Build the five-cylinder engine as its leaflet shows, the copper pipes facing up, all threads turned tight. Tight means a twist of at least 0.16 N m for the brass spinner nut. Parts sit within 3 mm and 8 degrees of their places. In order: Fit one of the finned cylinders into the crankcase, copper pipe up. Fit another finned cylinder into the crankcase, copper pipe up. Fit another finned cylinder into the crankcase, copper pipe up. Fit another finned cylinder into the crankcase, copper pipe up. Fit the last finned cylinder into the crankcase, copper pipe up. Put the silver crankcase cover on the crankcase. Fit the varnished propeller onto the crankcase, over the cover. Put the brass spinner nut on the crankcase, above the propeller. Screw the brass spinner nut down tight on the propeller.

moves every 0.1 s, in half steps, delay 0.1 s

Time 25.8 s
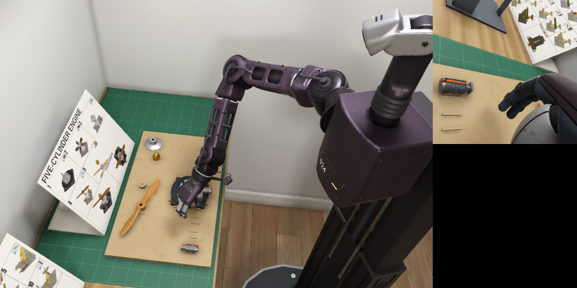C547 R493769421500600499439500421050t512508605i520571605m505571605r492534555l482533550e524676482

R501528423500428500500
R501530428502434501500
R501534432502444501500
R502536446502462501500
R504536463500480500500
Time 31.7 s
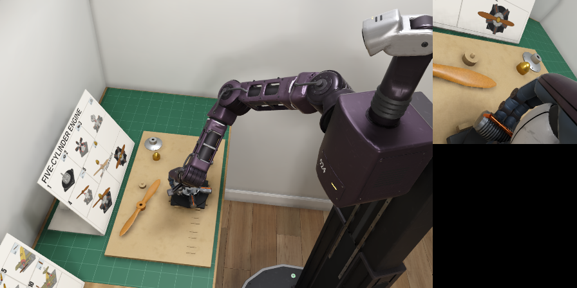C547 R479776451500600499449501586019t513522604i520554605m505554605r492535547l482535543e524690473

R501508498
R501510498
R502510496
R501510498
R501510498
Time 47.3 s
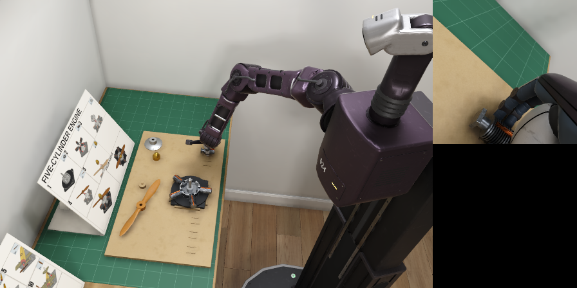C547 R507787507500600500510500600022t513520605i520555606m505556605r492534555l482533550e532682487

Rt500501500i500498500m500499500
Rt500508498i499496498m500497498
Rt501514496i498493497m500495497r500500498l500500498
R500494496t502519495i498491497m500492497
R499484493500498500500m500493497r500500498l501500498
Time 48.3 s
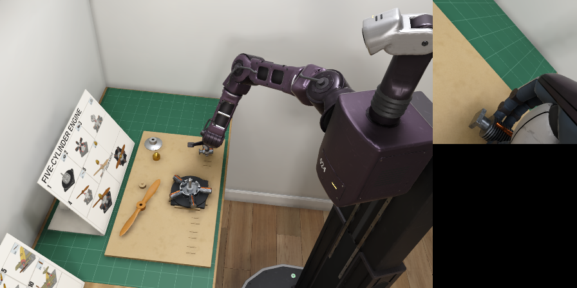C547 R504779498500600500481500598019t513522605i520553605m506554605r491534551l482533546e534675491

R479476425498420499500
R479482422498418499500
R479486422500418500500r500501498l500501499
R479490425500424500500
R483494431498434499500
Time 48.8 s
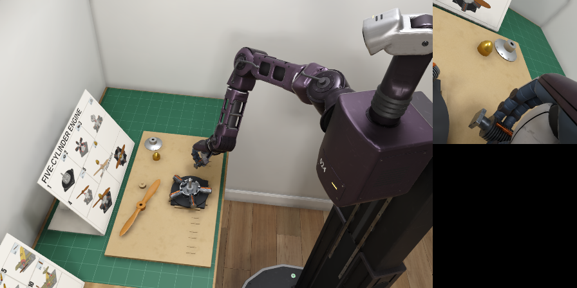C547 R498774479501600500422501563019t513522605i520553605m506554605r492535548l482534544e535673493

R486498442498452499500
R488504455497468501500r500501499l500501499
R491506470499484502500e486506488
R496506486500494500500
R498504495
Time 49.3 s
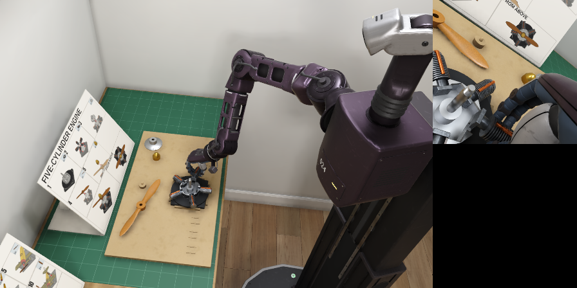C547 R496775469501600499408502540019t513522605i520553605m506554605r492536547l482535543e533674491

hold
hold
hold
R501500498500502500500
R500502500500506500500
R500504500500506500500
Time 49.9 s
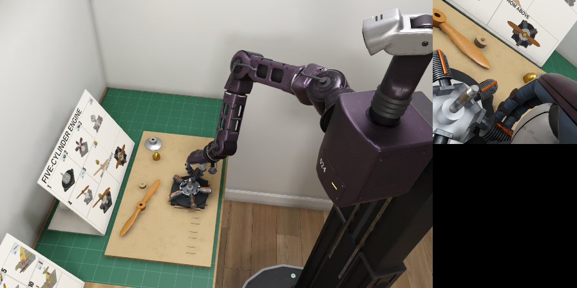C547 R496776469502600499409502542019t513522605i520553605m506554605r492536547l482535543e532674491

R500508500500506500500
R500510500
R501510498
R501510498
R501510498
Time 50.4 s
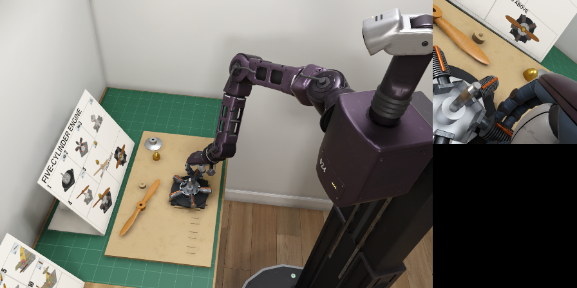C547 R495779469502600499410502544019t513522605i520553605m506554605r492536547l482535543e532676489

R501510498
R503510499
R503510499
R501510498
R500510500
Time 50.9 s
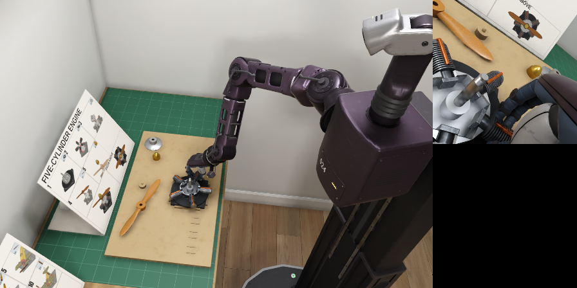C547 R496781469502600499410502544019t513522605i520553605m506554605r492536547l482535543e531678488

R500508500
R503506499
Rt503517494
R501498498
hold
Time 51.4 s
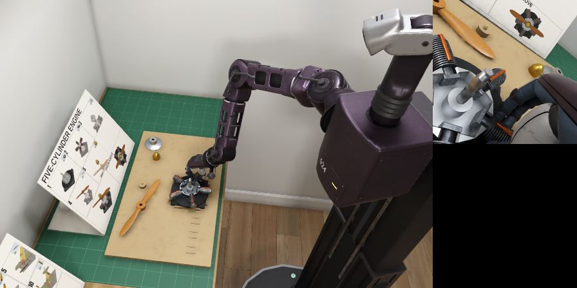C547 R496782470502600499410502544019t513522604i520553605m506554605r492536547l482535543e531679487

hold
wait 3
R502500501t502513497i499493498m499495498
Rt501505499i500498499m500498499
R502498501t500499500i500501500m500501500
R502494501t500497500i500503500m500503500
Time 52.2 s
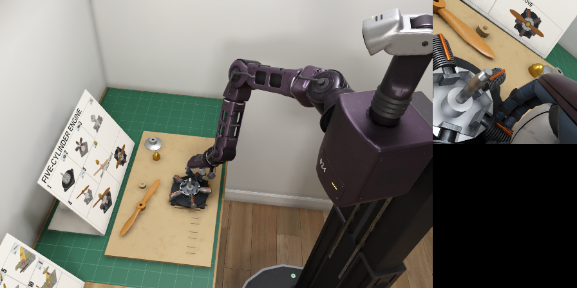C547 R496782470502600499410502544020t514521604i521554605m505554605r492536547l482535543e531679488

R502490501t500495500i500505500m500505500
R502482501t499484500i499519500m500517500r500500503l501498502
R501466498t499487500i499517500r500499503l501498503
R498446499498502499500t499491500i499512500m500511500r500499506l500499505
R490432510497504501500l500499503
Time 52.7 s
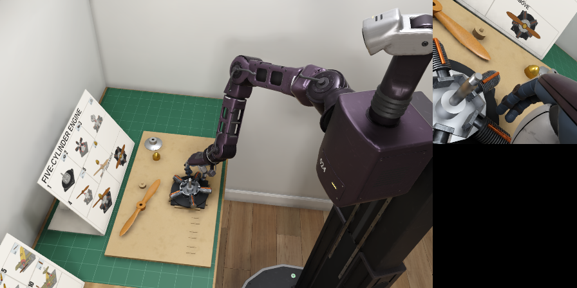C547 R496777470502600499410502544051t513507605i520571606m506570605r492535550l482533545e533674491

R478426524494508503500
R462434545489516508500r500500502l500500501
R445442563483526511500i500499500l500500501
R433456577481534515500
R428466582478538520500r500500501l500500501
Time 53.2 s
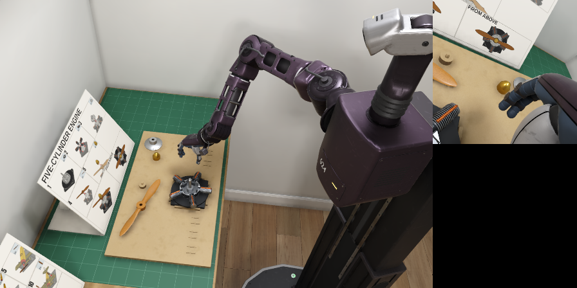C547 R486761481495599490418502556053t512506604i520572606m506572605r492534554l482533548e540664499

R428476586479540523500l501500501e498494499
R429484584479540523500r500499501e489504492
R427488583481540526500e481516485
R428494582483540527500l500500501
R431500576487536525500
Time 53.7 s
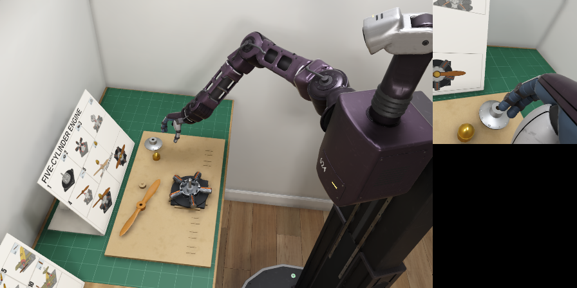C547 R467756502470593477441501581053t512506605i520572606m506572605r492534556l482533550e537666496

R438506569491530520500e473556465
R450514555494522515500e476562460
R467520539497514510500e476560457
R481518522e482544463
R492512507
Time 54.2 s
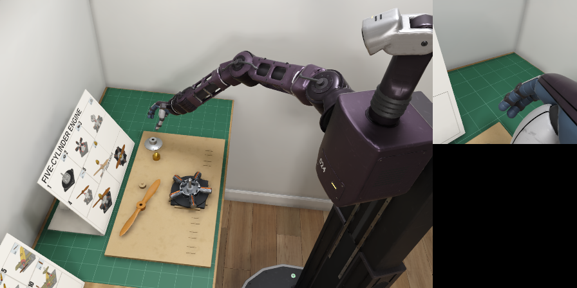C547 R453759517453586478459501591053t512506605i520572606m506572605r492533556l482533550e531679487

hold
hold
hold
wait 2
R504500497
hold
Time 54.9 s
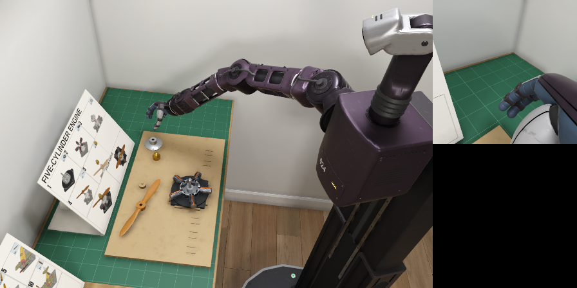C547 R452760518453586479459500591053t512506605i520572606m506572605r492533556l482533550e530680486

hold
R504498497
hold
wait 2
R504508497e498510499
R504522497e498526499
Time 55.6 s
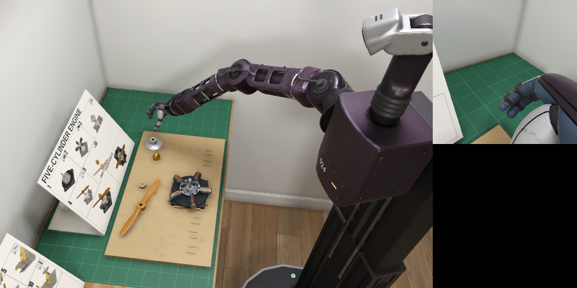C547 R453761518453586479459500591053t512506605i520572606m506572605r492533556l482533550e531681486

R502540496e497544494
R501552498e495556488
R501552498e496558491
R501548498e498554495
R502544496e498548499
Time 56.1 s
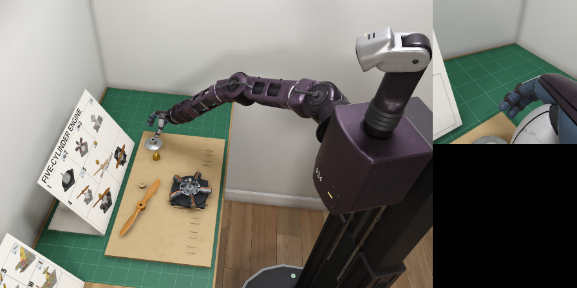C547 R453774518453586479459500591053t512506605i520572606m506572605r492533556l482533550e530693485

R502542496e499544502
R503532499e503534511
R503518499e504522509
hold
hold
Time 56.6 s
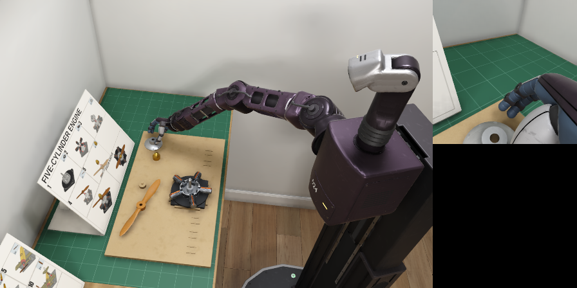C547 R452781518453586479459500591053t512506605i520572606m506572605r492533556l482533550e531700486

hold
hold
hold
R502504496t500505500i500497500m500495500
R503510495
R501516494t500505500i500497500m500495500
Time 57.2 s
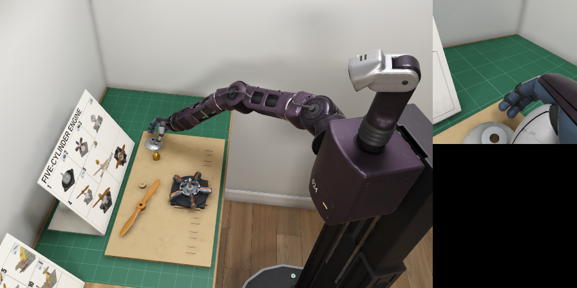C547 R453781518453586479459500591049t512508605i520571606m506570605r492533556l482533550e530701485

R500516496t500504500i500496500m500495500
R500514496t500504500i500496500m500495500
R502510496t500504500i500495500m500495500
R503504499t500504500i500495500m500495500
Rt500504500i500494500m500495500
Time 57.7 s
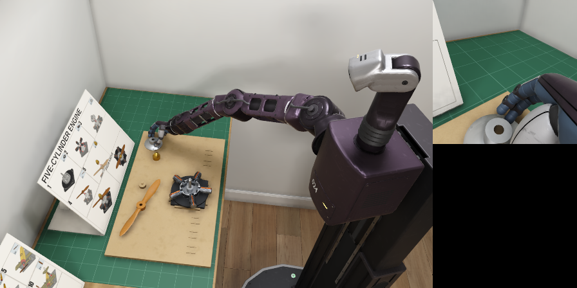C547 R452785517453586479459500591036t513514605i520565606m506562605r492533556l482533550e529706481

Rt500504500i500494500m500495500
Rt500504500i500493500m500495500
Rt500504500i500493500m500495500
Rt500499500i500493500m499494500
Rt500499500i500493500m499494500
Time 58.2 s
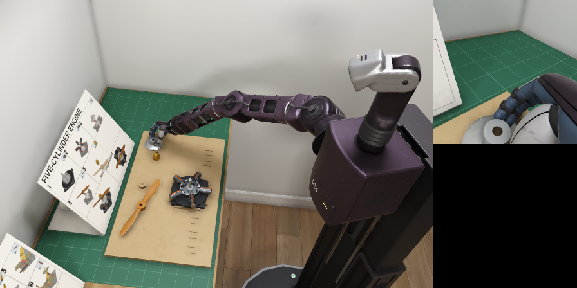C547 R452785518453586479459500591026t513518605i520555606m506557606r492533556l482533550e529706481

Ri500498499m499494499
R503500495m500493499
R504498493
Rm500494500
R505496496t501507499i500497499m499499499
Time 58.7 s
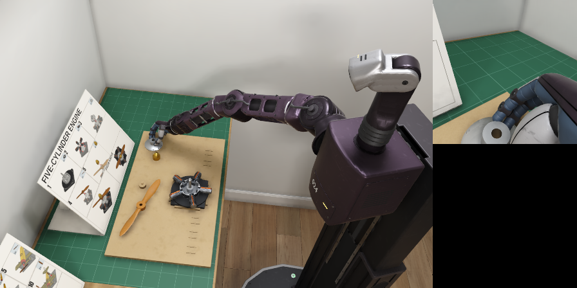C547 R452785517453586479459500591024t512515605i520553605m506552606r492533556l482533550e529705482

Rt501514498i499495499m499497498r500500498l500500498
Rt502519496i499492498m499495497
Rt501518496m500493497r500500497l501500498
Ri499491498m500492497l501501498
Rr500500498
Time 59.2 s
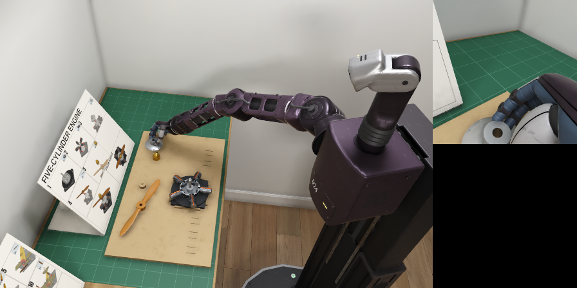C547 R452785517453586479459500591021t512519605i520552605m505552605r492533553l483533548e529705482

Ri498491497r500500498l500500498
hold
R501496498r500500498l500500498
hold
Rt502517496r500500498l500501498
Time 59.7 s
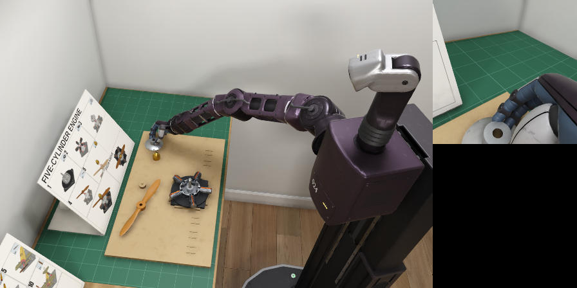C547 R452784517453586479459500591021t512518605i520552605m505552605r492533550l482533545e529705482

hold
hold
R504492497r500501499l500501499
R504480497e504486502
R504464497e503470499
R504450497e504454502
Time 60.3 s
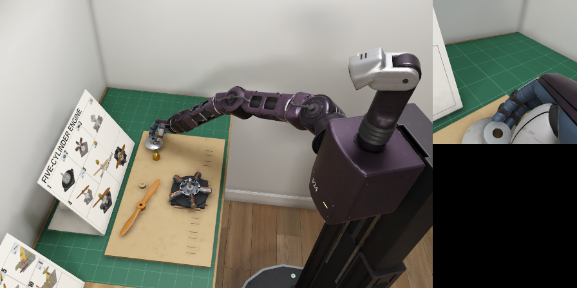C547 R452781518453586479459500591021t512518605i520552605m505552605r492534548l482535543e529701483

R505442496r499501499e505446512
R504442497e504446509
R504448497e501452503
R502452496e499456497
R502458496e498462492
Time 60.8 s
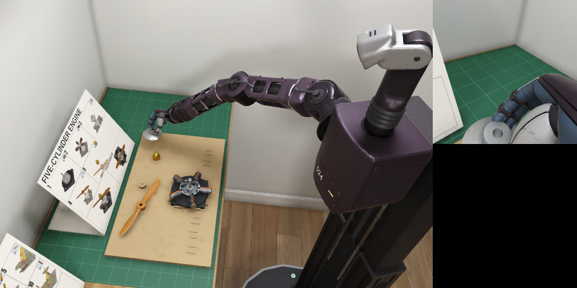C547 R452768517453586479459500591021t512518605i520552605m505552605r491535548l482535543e530688484

R504470497e493476483
Re494490485
hold
hold
hold
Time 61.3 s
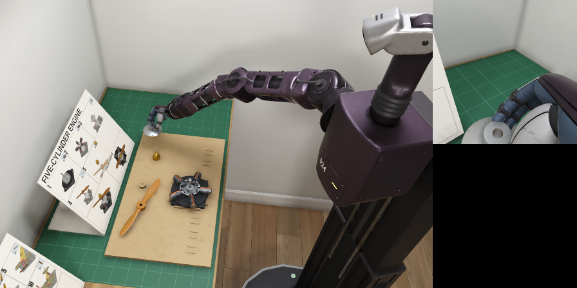C547 R452764517453586479459500591021t512518605i520552605m505552605r491535548l482535543e529685482

hold
R508492489
R518486476
R532482454500496500500
R547478430500490500500
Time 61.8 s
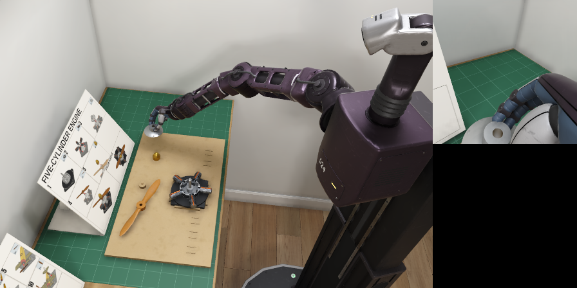C547 R455763513454586479458500591021t512518605i520552605m505552605r491535548l482535543e535681489

R559478409500486500500
R566482395500482500500
R571488386500480500500
R572492384500480500500
R572496384500480500500
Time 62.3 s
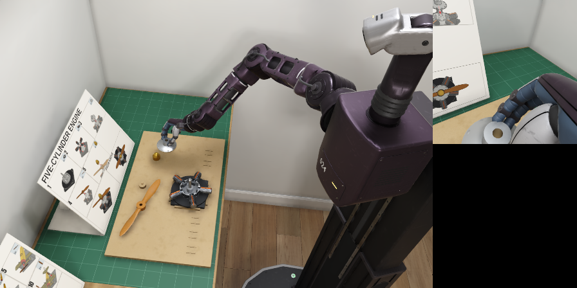C547 R472759488457586473446499584021t512518605i520552605m505552605r491535548l482535543e545673499

R571500386498482499500
R570502392498484499500
R562504402500486500500
R550508420500488500500
R537510440e494520490
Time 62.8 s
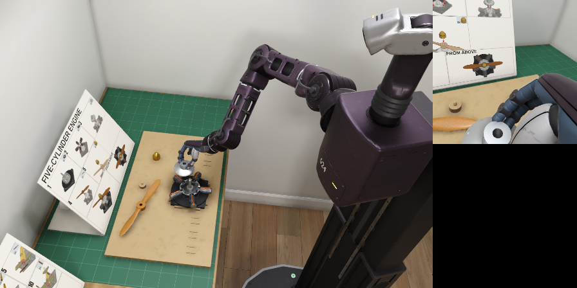C547 R488759463461586468435499576021t512518605i520552605m505552605r491535548l482535543e548676498

R521510466
R510508482500498500500
hold
hold
hold
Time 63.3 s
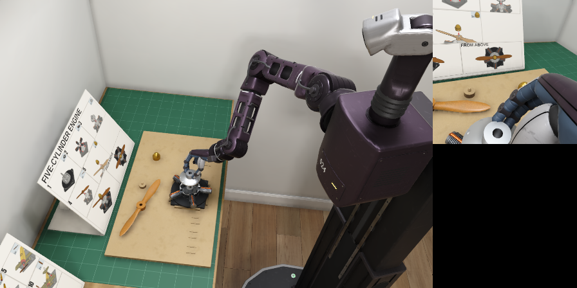C547 R491761458461586467434499575021t512518605i520552605m505552605r491535548l482535543e547679497

hold
hold
R498500499
hold
R499500497
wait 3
R501500498
R500502500
R500506500501500498500
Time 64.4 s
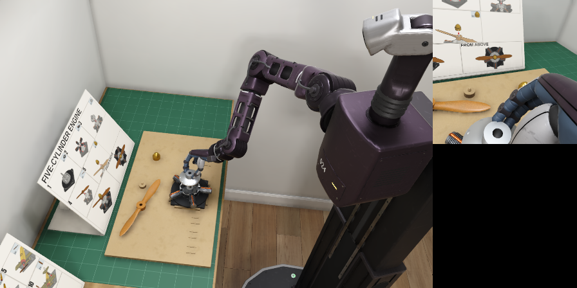C547 R490761458461586467434499575021t512518605i520552605m505552605r491535548l482535543e547679497

R501508498
R501508498
R501510498
R501510498
R501510498
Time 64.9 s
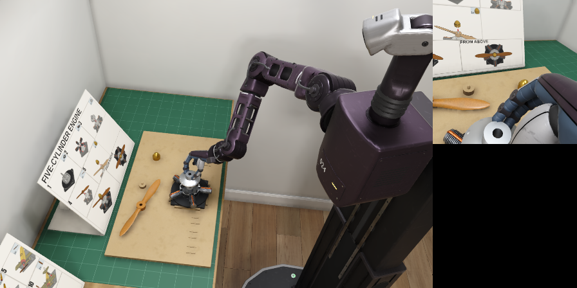C547 R490764458462587467434499575021t512518605i520552605m505552605r491535548l482535543e546680496

R501510498
R501510498
R501510498
R501510498
R501510498
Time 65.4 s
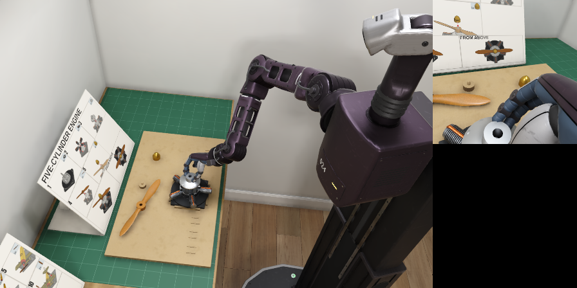C547 R490766459462587467434499575021t512518605i520552605m505552605r491535548l482535543e546682495

R501510498
R501512498
R501512498
R501510498
R501510498
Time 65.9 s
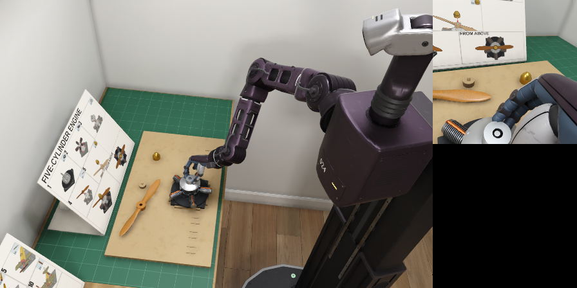C547 R491769459462587467434499575021t512518605i520552605m505552605r491535548l482535543e547684494

R501510498
R499510497e507514495
R499510497e511514497
R501510498e509514496
R501510498e507512495
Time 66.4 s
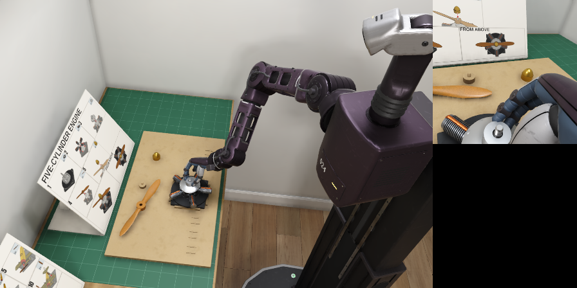C547 R490772458462587467434499575021t512518605i520552605m505552605r491535548l482535543e548687493

R501510498e507512495
R501510498e509512496
R501508498e508512498
R501506498
hold
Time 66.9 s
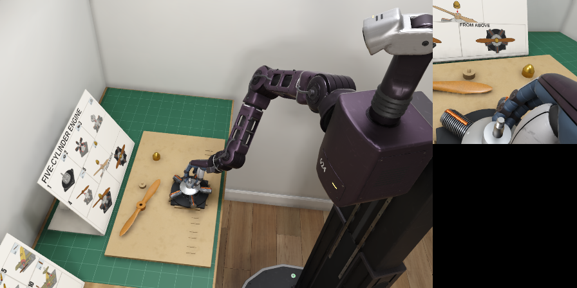C547 R490775458462587467434499575021t512518605i520552605m505552605r491535548l482535543e550690492

R501498498
hold
hold
hold
hold
hold
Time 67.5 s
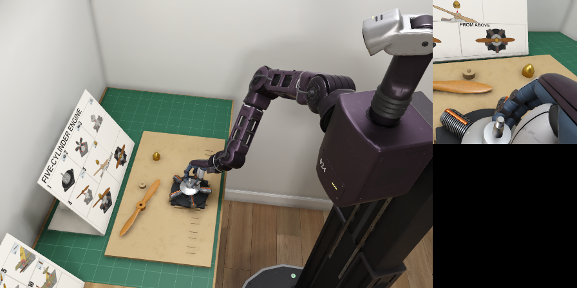C547 R491775459462587467434499575021t512518605i520552605m505552605r491535548l482535543e550690492

Rt501512498i499493498m500495498r500501499
R501496498t500503500i500498500m500498500r500501500
Rt500499500i500501500m500501500r500499500e511504501
R501494498t500497500i500504500m500503500r500499500
R501490498t500496499i500507499m500507499r500499500
R499484497t501484499i500521499m500522499r500499502l500499503
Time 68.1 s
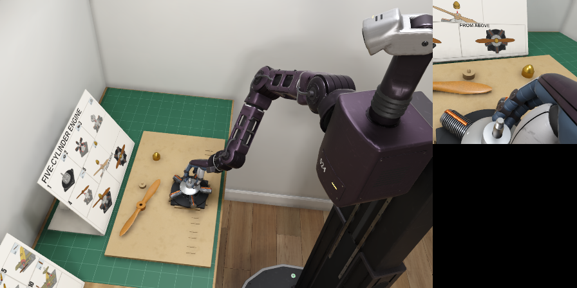C547 R491774458462587467434499575026t512516605i520554606m506554606r491535547l482535543e551690493

R492472493t501488500i500519500m500519500r500499505
R481460489500498500500t500493500i500513500r500500504l501498503
R455456482503496499500m500503500r500500503l501499504
R429466471503492499500r500500502
R406486460502488496500l500500503
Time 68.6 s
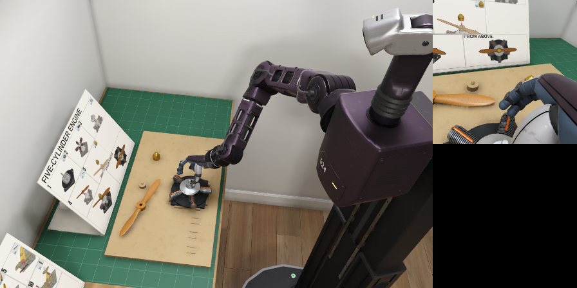C547 R484766456463587468433499574057t512504605i520574605m506574605r492534552l482533548e548687493

R394508456502484496500r500500502
R392528455504484497500e440536435
R398542458504486497500r500500502
R411550463504488497500
R428556470504490497500
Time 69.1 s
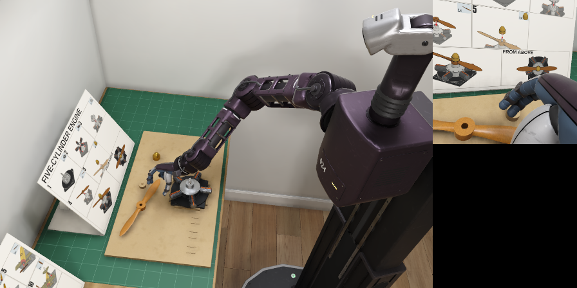C547 R459771446470589465424500565056t512505605i520574605m506573605r492533555l482533550e534696477

R452552479
R473544487
R489530494500500500500
R498518499
hold
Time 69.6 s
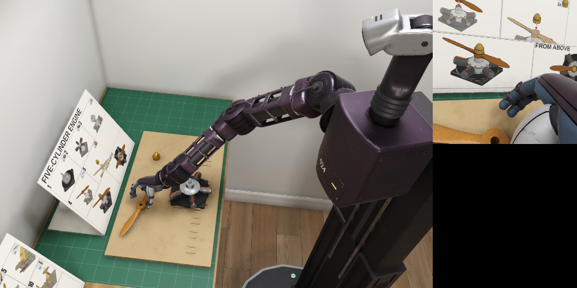C547 R449782442472589464421500562056t512505605i520574605m506573605r492533555l482533550e529702463

R503502499
hold
hold
hold
R503504499t500505500i500495500m500495500
R503510499
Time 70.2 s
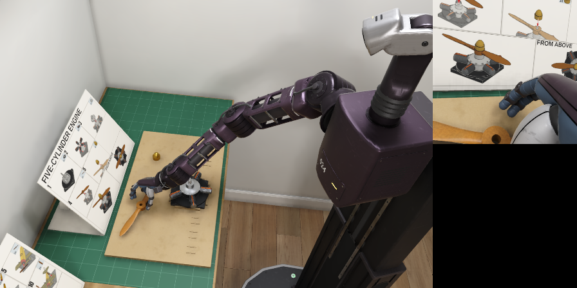C547 R449783442472589465422500562055t512505605i520573605m506573605r492533555l482533550e529702462

R503516499i500495500m500495500
R501518498t500504500i500495500m500495500
R501516498t500504500i500495500m500495500
R503510499t500504500i500495500m500495500
R503504499t500504500i500495500m500494500
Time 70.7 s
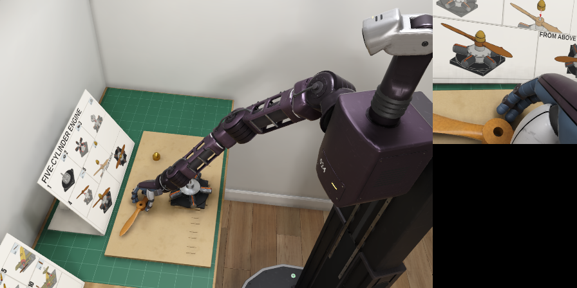C547 R449787442472589465422500562040t512512605i520565605m506565605r492533555l482533550e529705458

R503502499t500504500i500495500m500495500
Rt500504500i500495500m499494500
Rt500505500i500495500m499494500
Rt500505500i500495500m499494499
Rt500505500i500495500m499493499
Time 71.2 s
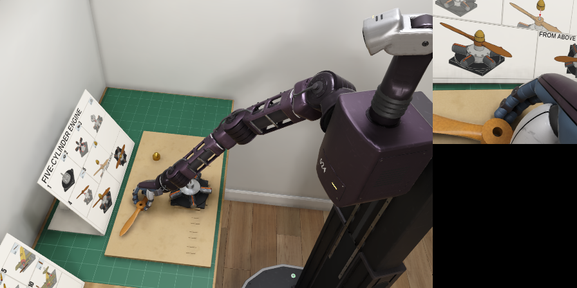C547 R449787443471589465422499562030t512517605i520558606m506563606r492533555l482533550e529705458

Rt500499500i500499500m499493499
hold
R505498496i500501500m499493500
R505490496
R507472499m500493500
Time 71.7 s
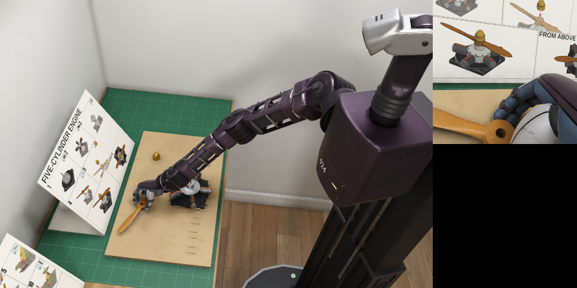C547 R450787442472589465422500562028t512516605i520557606m505556606r492533555l482533550e529704459

R515452506500498500500t501506499i500497499m500498499e507470563
R536434513500494500500t501512498i499494499m500497498r500500499l500500499e518454592
R557424520500488500500t501517496i499492498m500495497r500500497l501500498
R578424529500482500500m500493497
R589430533500478500500i499493498m500491496l501500498
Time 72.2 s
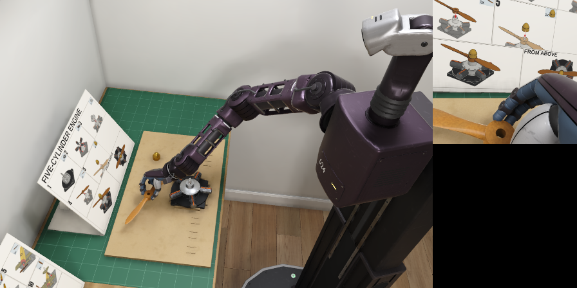C547 R460771446474589463417499556023t513519604i520554605m505556606r492533553l482533548e535693481

R601442537500474500500r500500498l500500498
R604456539498474499500r500500498
R599472536497474501500m499492497r500500498l500500498
R589486533500478500500e542446544
R569502524500484500500i499495498r500500498l500501498e527466526
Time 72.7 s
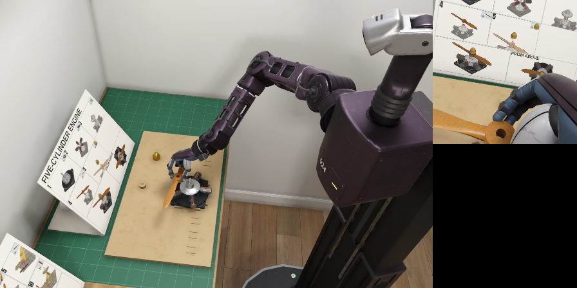C547 R484761455482589459408499538023t513519604i520554605m505556605r492533551l482533546e549677499

R548514517
R526516507498496499500t500510498i500497499m500494498r500501498l500501498
R510512503
hold
Rr500501499l500501499
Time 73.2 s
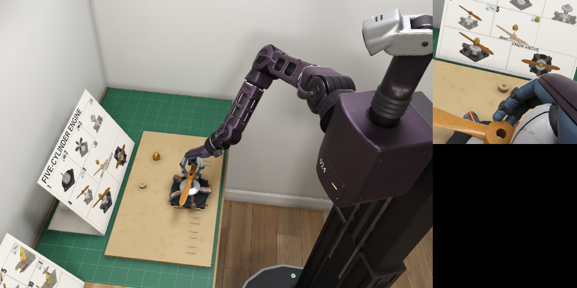C547 R491764458484589457406499534023t513519604i520554605m505556606r492534548l482534544e552676500

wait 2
R499500497502496501500
R498500495504490502500i499496499r499501499
R497500494503486504500
R497500494504486505500
R498500495503488504500
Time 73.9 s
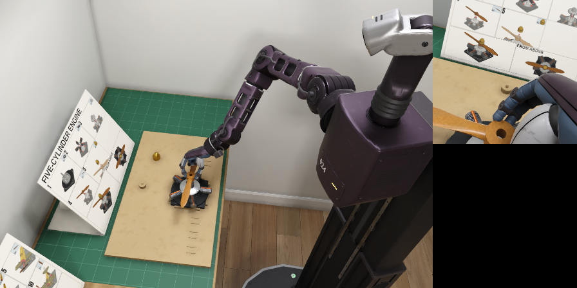C547 R491764457485589458404497528023t513519604i520554605m505556606r491536547l482535543e552677500

R497500496
R499502497
R499506497
R501510498
R501510498
